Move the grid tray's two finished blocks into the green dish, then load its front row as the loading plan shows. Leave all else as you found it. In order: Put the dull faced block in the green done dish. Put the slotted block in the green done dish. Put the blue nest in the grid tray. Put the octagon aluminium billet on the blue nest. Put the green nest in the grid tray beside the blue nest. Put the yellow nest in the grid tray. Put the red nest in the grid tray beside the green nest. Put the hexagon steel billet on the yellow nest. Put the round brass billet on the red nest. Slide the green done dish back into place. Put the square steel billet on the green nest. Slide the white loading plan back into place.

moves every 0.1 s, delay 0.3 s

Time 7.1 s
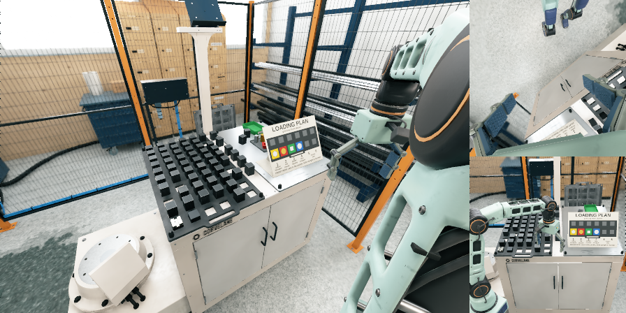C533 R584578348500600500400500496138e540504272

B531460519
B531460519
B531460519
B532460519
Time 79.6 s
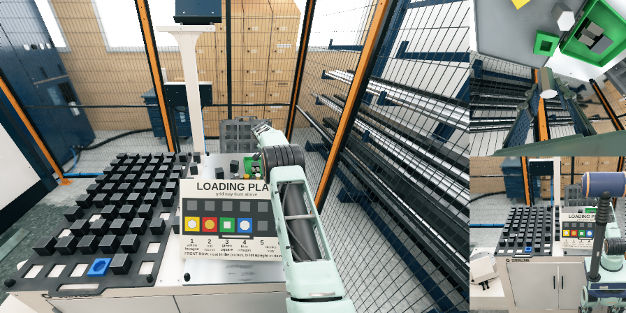C533 R555635452542582540432500573034e526560339

R447486497500495500500
R447491497500495500500
R447492497500494500500e482502497
R447494494500494500500
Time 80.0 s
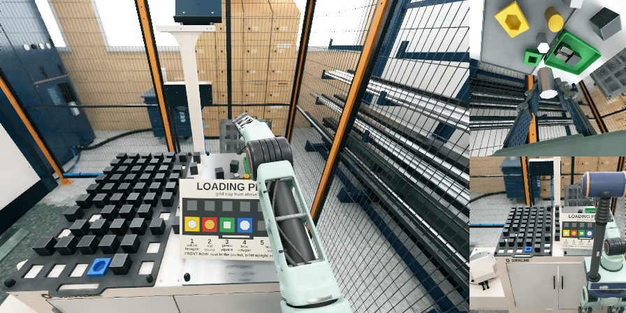C533 R533626451539582543427500568034e517555335

R447495491500494500500
R448496488500493500500
R448497485500493500500
R449498481500493500500
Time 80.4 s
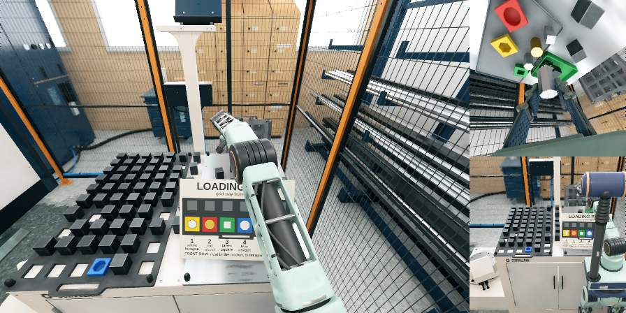C533 R510622450536582546421500562034e508555333

R451498479500493500500
R452499476500493500500
R454501473500493500500
R454502470499493501500
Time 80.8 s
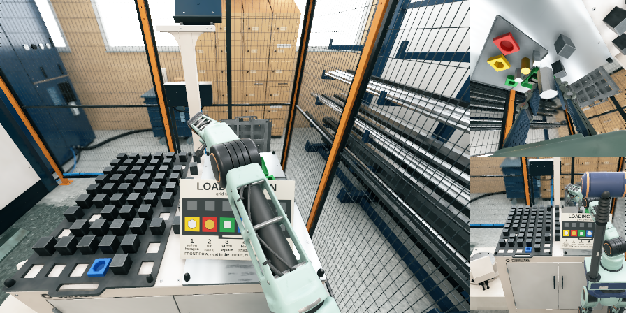C533 R487621443531581549415500553034e498552328

R456502469499493500500
R458503467500493500500
R459504466500493500500
R459504464499493500500e489490483
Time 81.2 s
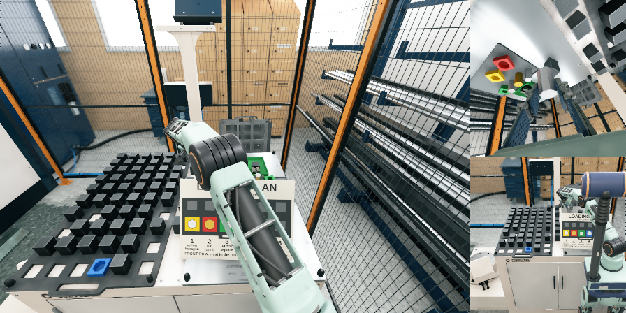C533 R466622432525581552410500544034e491546321

R461505463499493500500e490491483
R463506462500494500500e489490481
R463506461500494500500
R464506460499493500500
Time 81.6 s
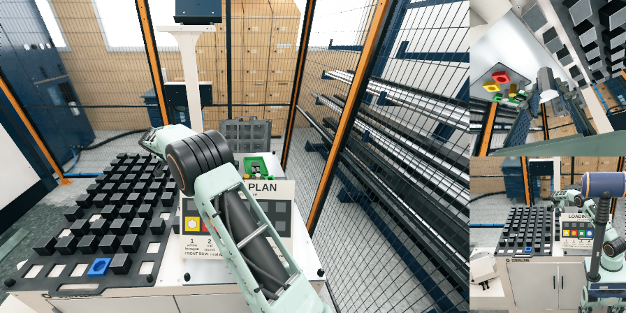C533 R447623417520581555406500534034e484541312

R465507459499493500500
R467507459500494500500
R467507458500494500500
R467508458500494500500
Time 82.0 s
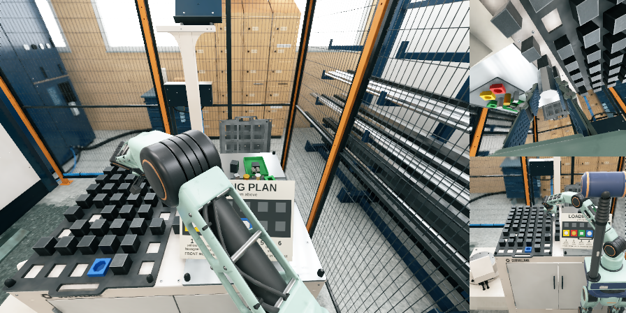C533 R430627400514581556403501524034e479538304

R467509458499494500500
R467510458499494500500
R468511458500494500500
R468511458500495500500
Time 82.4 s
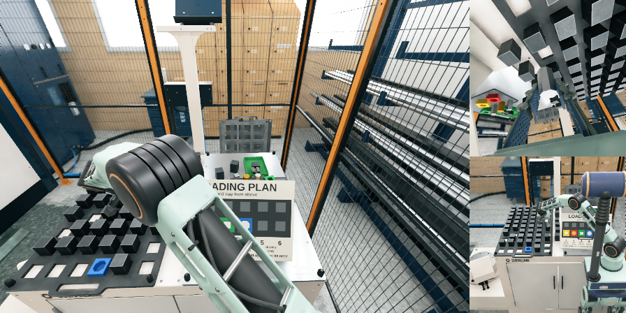C533 R416630382509581558401500515034e474536295

R468512458500495500500
R468514460500496500500
R468516460500496500500
R468518460500496500500
